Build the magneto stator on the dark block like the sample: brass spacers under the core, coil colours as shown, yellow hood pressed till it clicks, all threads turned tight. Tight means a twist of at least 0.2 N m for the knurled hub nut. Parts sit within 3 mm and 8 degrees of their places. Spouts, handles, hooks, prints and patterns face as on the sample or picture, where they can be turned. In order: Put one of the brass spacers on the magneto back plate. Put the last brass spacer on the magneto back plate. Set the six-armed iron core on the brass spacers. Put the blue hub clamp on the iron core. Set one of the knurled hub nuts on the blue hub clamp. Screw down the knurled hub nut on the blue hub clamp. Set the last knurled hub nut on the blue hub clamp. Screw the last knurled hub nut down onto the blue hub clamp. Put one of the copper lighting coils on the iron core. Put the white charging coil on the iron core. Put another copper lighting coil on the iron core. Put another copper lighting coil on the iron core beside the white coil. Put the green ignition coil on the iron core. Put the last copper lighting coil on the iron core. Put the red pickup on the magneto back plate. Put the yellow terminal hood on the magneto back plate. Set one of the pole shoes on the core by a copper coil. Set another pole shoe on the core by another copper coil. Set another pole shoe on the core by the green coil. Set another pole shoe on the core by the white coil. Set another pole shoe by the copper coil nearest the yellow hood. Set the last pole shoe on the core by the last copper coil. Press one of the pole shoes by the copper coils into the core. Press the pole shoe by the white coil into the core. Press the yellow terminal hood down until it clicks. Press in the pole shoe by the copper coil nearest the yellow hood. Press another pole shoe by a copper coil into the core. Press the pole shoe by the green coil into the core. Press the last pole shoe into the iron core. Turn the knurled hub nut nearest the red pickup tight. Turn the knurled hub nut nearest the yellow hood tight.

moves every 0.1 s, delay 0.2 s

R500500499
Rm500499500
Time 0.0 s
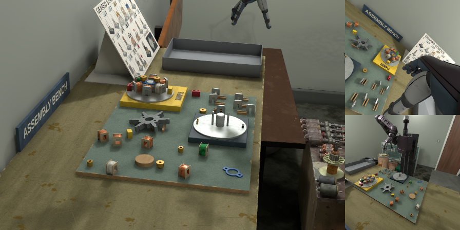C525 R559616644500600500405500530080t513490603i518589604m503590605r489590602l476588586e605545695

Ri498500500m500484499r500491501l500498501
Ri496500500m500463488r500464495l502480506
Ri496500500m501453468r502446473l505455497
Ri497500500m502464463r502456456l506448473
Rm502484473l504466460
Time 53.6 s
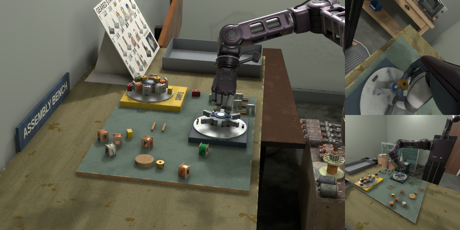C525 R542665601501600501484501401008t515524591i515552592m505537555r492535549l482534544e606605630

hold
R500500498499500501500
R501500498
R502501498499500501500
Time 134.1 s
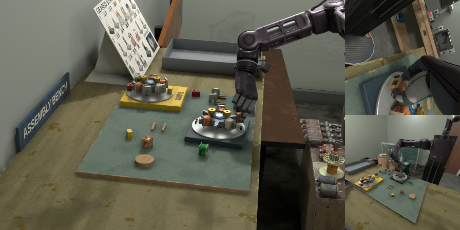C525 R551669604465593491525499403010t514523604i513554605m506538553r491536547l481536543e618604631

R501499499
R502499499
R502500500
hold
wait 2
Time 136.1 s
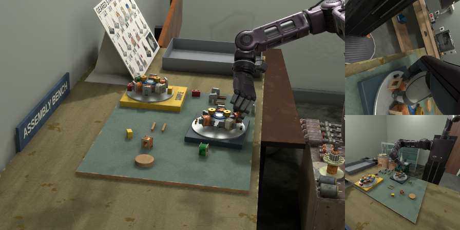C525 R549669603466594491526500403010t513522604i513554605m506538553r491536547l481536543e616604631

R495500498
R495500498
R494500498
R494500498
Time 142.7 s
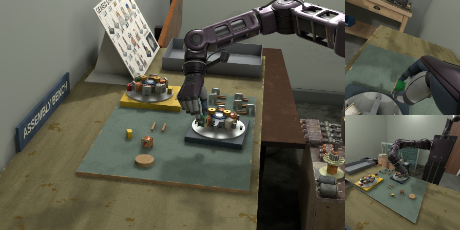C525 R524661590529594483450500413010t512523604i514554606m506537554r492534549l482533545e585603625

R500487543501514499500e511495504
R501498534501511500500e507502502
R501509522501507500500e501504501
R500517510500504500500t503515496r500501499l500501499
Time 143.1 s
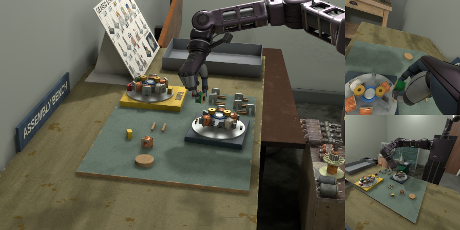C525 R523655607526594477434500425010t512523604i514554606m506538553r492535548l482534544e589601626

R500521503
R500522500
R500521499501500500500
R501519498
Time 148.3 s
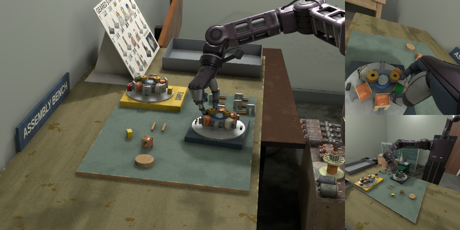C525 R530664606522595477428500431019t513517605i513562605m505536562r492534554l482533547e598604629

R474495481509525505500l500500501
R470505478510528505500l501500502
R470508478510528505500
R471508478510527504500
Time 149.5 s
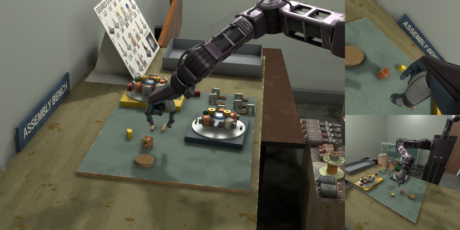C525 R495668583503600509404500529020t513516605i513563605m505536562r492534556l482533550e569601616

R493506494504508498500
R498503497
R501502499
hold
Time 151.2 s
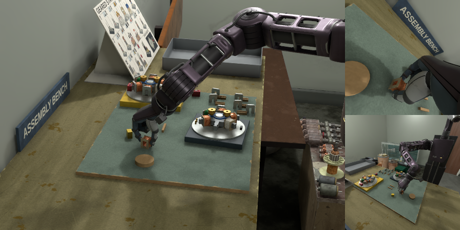C525 R488677578509599515412500548011t513524605i513558605m505536562r492534556l482533550e554607601

Rt501513496i501487497m501500497l500500498
R502499499t501514495i502486496r500500497
R508496499501499501500t501515495i502486496m500500497l500500498
R516492500501498501500m500500497r500500498l500500498
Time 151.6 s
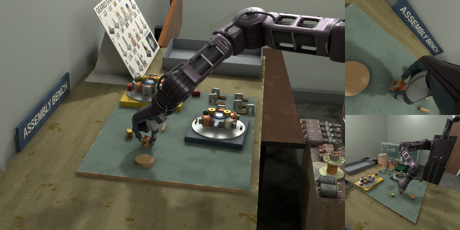C525 R488677579509599515412500548009t513525604i513556605m506536560r492534554l482533548e554607601

R529490501500496500500r500500498
R540490502500494500500i502486496m500500497r500500498l501501498e522483524
R547490502500492500500
R550491501501492499500m500500497r500500498l500501498
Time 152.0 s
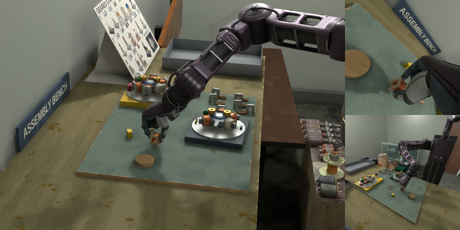C525 R496674579507599515410500545008t513525604i513556605m506536557r492534552l482533546e558605606

R550491502501493499500
R550492502500493499500m500501498r499500498l500500498e532489521
R547492502500493500500e532490519
R541493501500493500500e530496515
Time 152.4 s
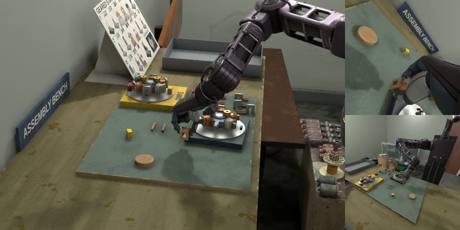C525 R518670581505598517406499533009t513525604i513556605m506537553r492534549l482534544e573599618

R530498500500495499500r500501499l500501499e523499512
R519502500500497499500
R508502500
R503501501
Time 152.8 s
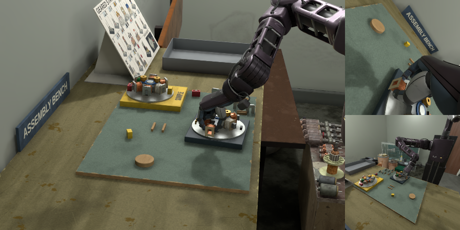C525 R531669582504598517404499526009t513525604i513556605m505537553r492534548l482535543e582598623

R501500501
Rr500501499
hold
hold
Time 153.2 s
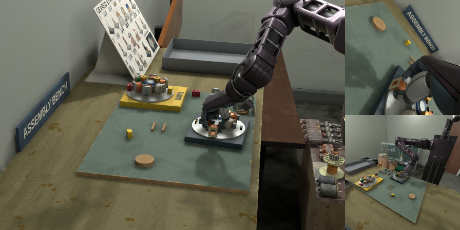C525 R532669583504598517403499526009t513525604i513556605m505537553r492534548l482535543e583598624

hold
hold
R500500499
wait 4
R501499500501500501500
hold
R501500501
R501500501
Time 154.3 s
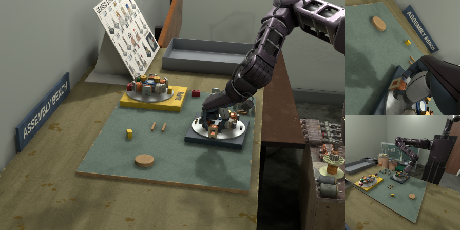C525 R532669583503598517404499526009t513525604i513556605m505537553r492535547l482535542e583599624

R501500501
R501499502
R501499503
R502499504
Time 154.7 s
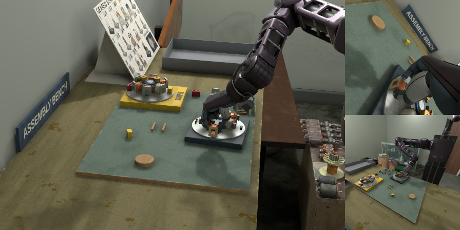C525 R532669584503598518404498526009t513525604i513556605m505537553r492535547l482535542e584599625

R502500505
R501500505
R501500505
R502499505
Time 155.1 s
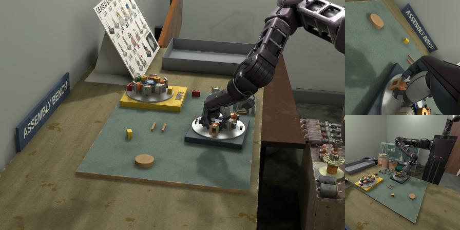C525 R533669586503598518404498526009t513525604i513556605m505537553r492535547l482535542e586599625

R502500505
R501500505
R501500505
R502500505
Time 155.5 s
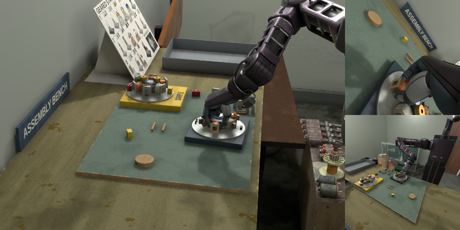C525 R534669588503598518404498526009t513525604i513556605m505537553r492535547l482535542e590599627

R502500505
R501500505
R501500504
R501500503
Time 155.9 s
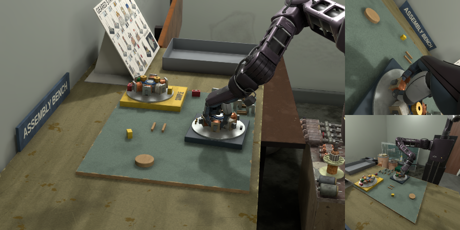C525 R534669590503598518404498526009t513525604i513556605m505537553r492535547l482535542e592599627

hold
R500500499
hold
hold
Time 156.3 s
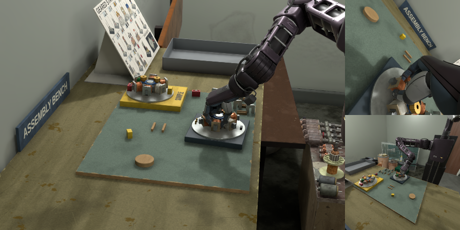C525 R534669591503598518403498526009t514525604i513556605m505537553r492535547l482535542e593599628

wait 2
R500500500
Rt500512497i501488497r500501500
Rt500505499i500495499
Rt500499500i500501500r500499500
Rt500497500i500503500r500499500
Rt500496500i500504500
hold
Rt500497500m500500501r500500501l500499501
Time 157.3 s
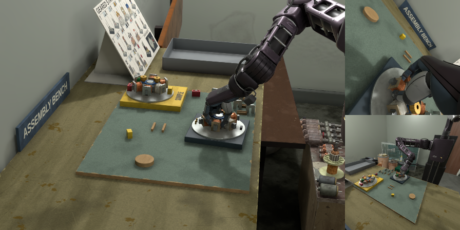C525 R534669591503598518404498526013t513522604i513558605m505537553r492535547l482535542e593599628

Rt500497500m500499505r500500503l501498502
R500499498m500499506r500499503l500499504
R500491499i500501500m500499506r500499506l500499503
R500481499m500500505l500499505
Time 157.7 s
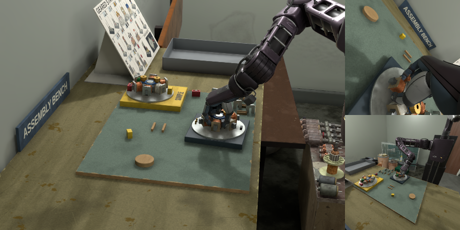C525 R534669591503598518404498526017t513518604i513561605m505536557r492534549l482534544e593599628

R499474506500499500500
R498473517499498500500t500497500i500502500r500500502
R496483533498497500500
R495497546497497500500l500500501
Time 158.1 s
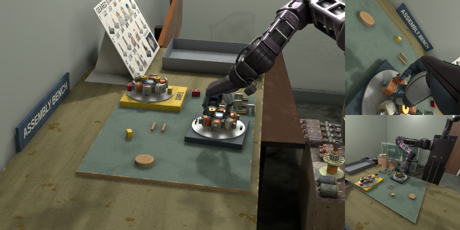C525 R534662593503598518403498525018t513518604i513562605m505536562r492534554l482533549e596597628

R494506553496496501500
R493508555496496501500
R494508554497495501500
R494508555497495501500
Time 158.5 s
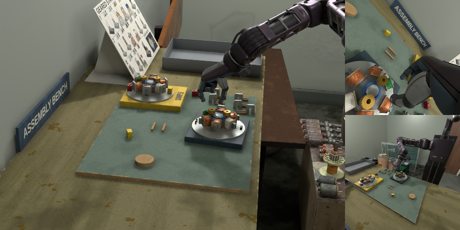C525 R531661612502599512402499521022t513515604i513563605m505536562r492534555l482533550e610598631

R494509555497495500500
R493509555497496500500
R493508555497496500500
R493508555497495500500
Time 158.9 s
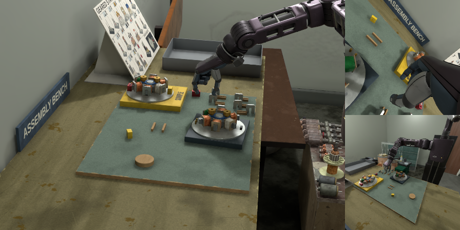C525 R528664634501600507401500514022t513515604i513563605m505536562r492534555l482533550e615600631

R493507554497495500500
R493507552497496501500
R495507541498497501500
R497507527499498501500
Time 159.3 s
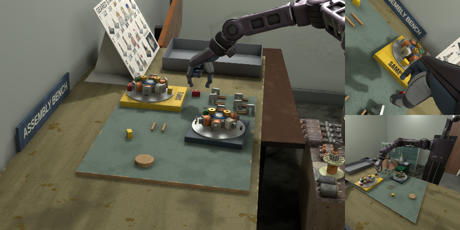C525 R524668659501600501400501507022t513515604i513563605m505536562r492534555l482533550e603602630

R499504513
R500502504
hold
hold
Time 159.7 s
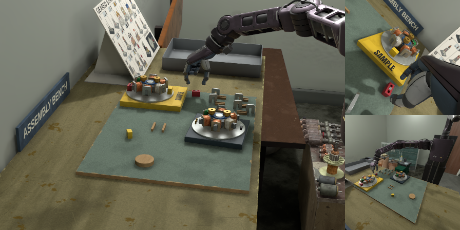C525 R523671667500600500400500505022t513515604i513563605m505536562r492534555l482533550e596607628

hold
hold
hold
R501499498
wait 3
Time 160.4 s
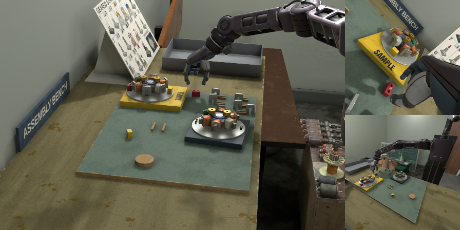C525 R523671667500600500400500506022t513515604i513563605m505536562r492534555l482533550e596607628

R502505496500499500500
R503511493500498500500
R502514494
R501513496t500505500i500495500
R500510498
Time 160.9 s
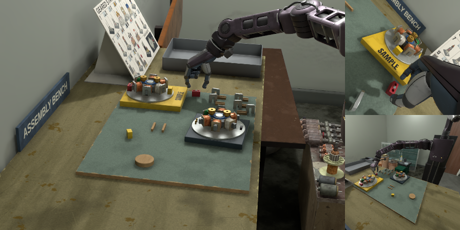C525 R524675666500600500400500504022t513515604i513563605m505536562r492534555l482533550e596608628

R499507499t500505500i500495500
Rt500504500i500495500
R500500498t500504500i500495500
Ri500495500
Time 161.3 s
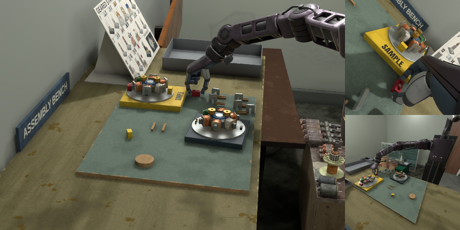C525 R524678665500600500400500504014t513520604i513558605m505536562r492534555l482533550e595610628

Rt500506498i501493498
Rt501514496i502486495m500500498r500500498l500500498
Rt502521493i503480492m500500497l501500498
R500499497500499500500i503482493r500500497
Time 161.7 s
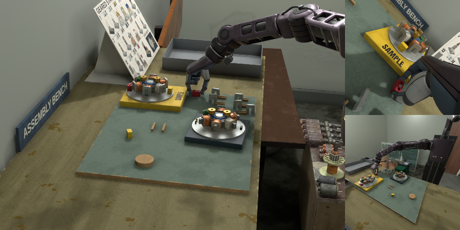C525 R524678665500600500400500504012t513521604i513555605m506536562r492534555l482533550e595610628

R500494490500495500500t502521493i503481493m500500497l501501498
R499490481500489500500m500500497r500500498
R499487468500480500500r500500498l500500498e508491503
R498487456500473500500m500500497r500500498l500500498e509490502
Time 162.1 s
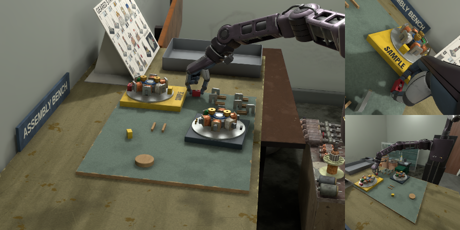C525 R523677663500600500400500499011t513522604i514555605m506536558r492534552l483533547e596610628

R498487449500468500500e505491502
R498487447500467500500m500500498r500500498l500500498
R497487447499467500500
R497487448499468500500m500501498r499501498l500501498
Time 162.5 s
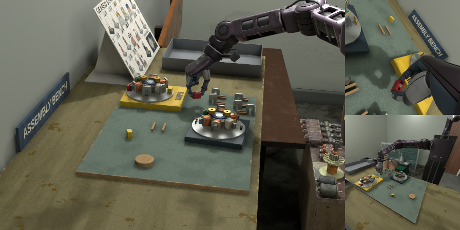C525 R523672646500600501408500462011t513522604i514555605m506536555r492533550l482533545e599606629

R497488447500467500500
R498488447500467500500
R497487448499468500500
R497488451499469499500r500501499l500501500e479495495
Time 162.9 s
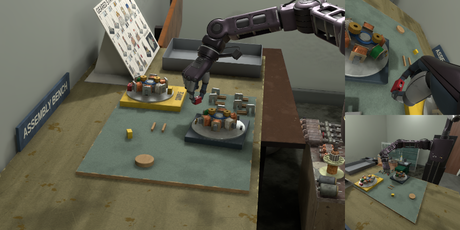C525 R522667623499600501438500421011t513522604i514555605m506537553r491534548l482534543e597604629

R498494459500474499500e480495495
R499501468500480500500
R500509482499490500500
R500513493499496500500
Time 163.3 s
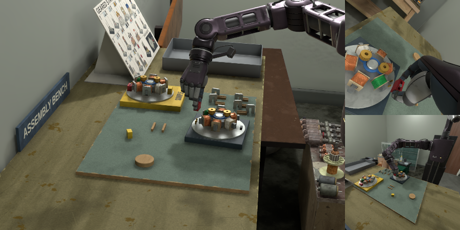C525 R522664606500600501471501404011t513522604i514555605m506537553r492535547l482535543e589603626

R500511499
R500506499
hold
R501500499
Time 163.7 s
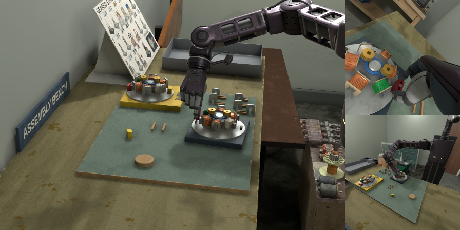C525 R521669604500600500475500403011t513522604i514555605m506537553r492535547l482535543e587605626

R501500499
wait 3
R500499499500500499500
R500500499499501498500
R499501499
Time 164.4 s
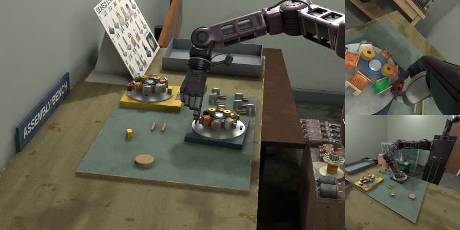C525 R521669604500600500475500403011t513522604i514555605m506537553r492535547l482535543e587605626

R500501499499501499500
R500501499
R501502499
R500502499
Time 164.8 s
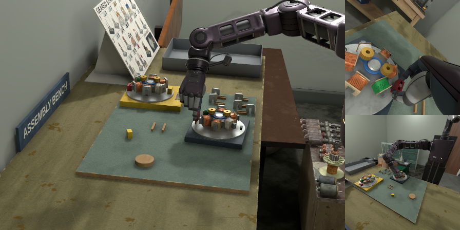C525 R521669604502600498474499404011t513522604i514555605m506537553r492535547l482535543e586606625

R500503499
R500504499
R501504499
R501504499
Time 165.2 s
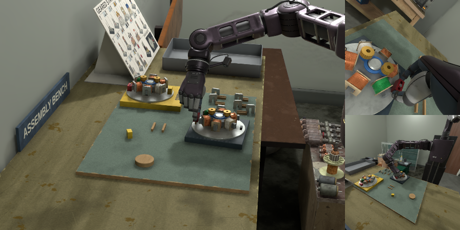C525 R521670604502600498473499404011t513522604i514555605m506537553r492535547l482535543e586606625

R501505499
R501506499t503520494r500501500
R501506499
R501504499
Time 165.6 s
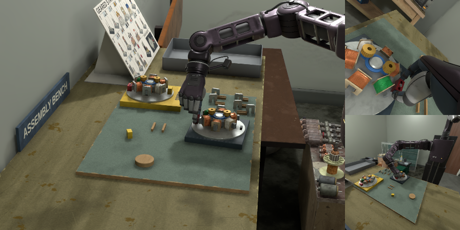C525 R521672604502600498473499404011t513523604i514555605m506537553r492535547l482535543e586607625

R500499499
hold
R500500499
hold
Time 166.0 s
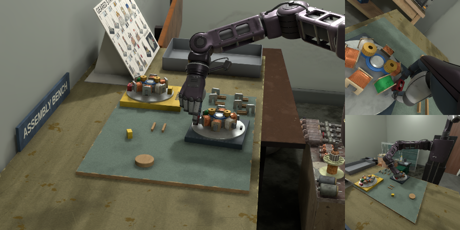C525 R521672604502600498473499404011t513522604i514555605m506537553r492536547l482535543e586607625

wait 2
R501500499t502515496i501486496
Rt500505499i500495499
Rt500499500i500501500
Rt500497500i501503500
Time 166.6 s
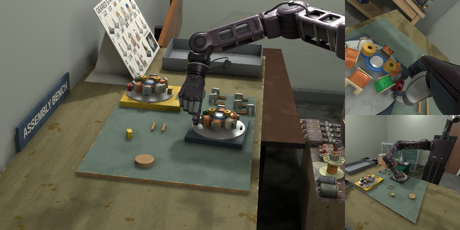C525 R521672604502600498473499404011t514522604i513555605m506537553r492536547l482535543e586607625

Rt500495500i501504500
Rt500494500i500505500m500499504r500500501l500498502
Rt500496500m500499506r500498505l500499502
Rt499499500m500499507r500499504l500498505
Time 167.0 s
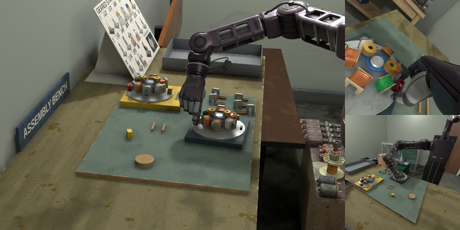C525 R521673604502600498473499404016t513519604i513558605m506537553r492536547l482535543e586607625

R500498499m500500505
R499490499500502500500m500500504r500498503l500500503
R497482498500506500500t500501500i500499500r500499504l501500503
R493483497500514501500t500507499i500494499m500500501l501500501
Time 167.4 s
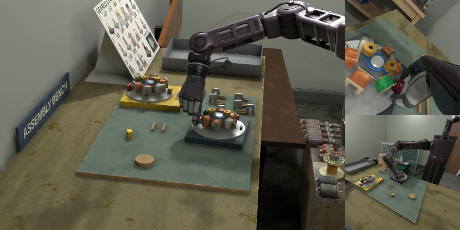C525 R521672604502600498473499404020t513516604i513562605m506536560r492535552l482533548e586607625

R488490496501522501500t500501500i499500500l501500501
R484496495501529500500t500508499i500492499m500500499r500501500
R481499494500532500500t500498501i500501501m500501500r500500501e504492502
R481500494500534501500i500501500
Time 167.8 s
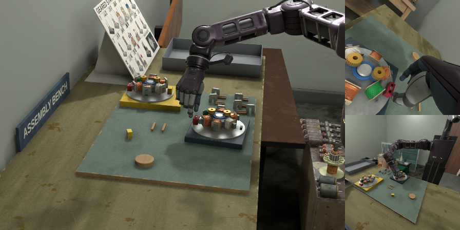C525 R517667603501600499452499412016t513520604i513560605m506536562r492534555l482533550e589604626

R481500494500534501500
R481501494500534500500
R481501494500534500500
R481501494500534500500e487492495
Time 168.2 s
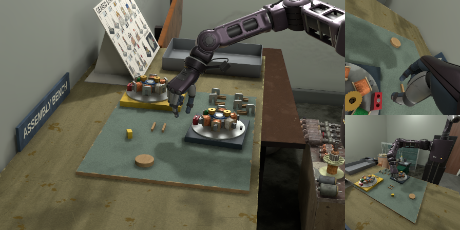C525 R509667601500600498417499444017t513518605i513560605m506537562r492534556l482533550e588600626

R481501494500534500500e485499494
R481501494500534500500e483504493
R480500495501534501500
R480500495501534501500
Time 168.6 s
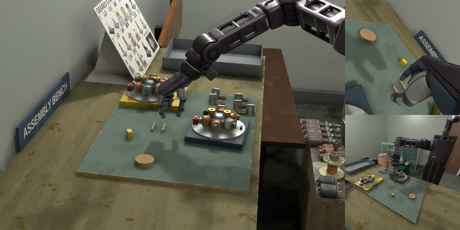C525 R502668599500600498401500487018t513518605i513560605m506537562r492534556l482533550e582598623

R480501495501535500500
R480501494500535500500
R480501494500534500500
R481501494500534500500e466501474
